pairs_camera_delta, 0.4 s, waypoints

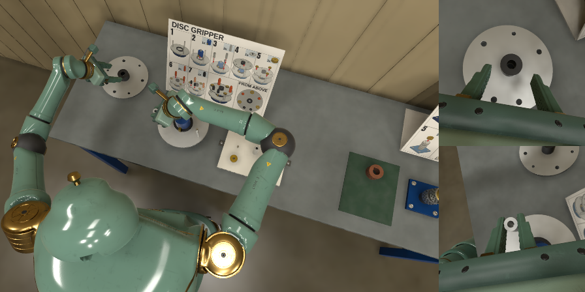R -219 -117 1037, -57 2 82, 37 -89 27, 18. L -424 -293 1196, 45 -13 88, 61 77 -20, 65. Base. Camera 2007, 1 -28 -96

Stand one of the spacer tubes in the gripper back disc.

R: position x=+0 y=+2 z=+7 grip=-8 | L: position x=+0 y=+0 z=+0 | base forward=+0 left=+0 turn_left=+0.0
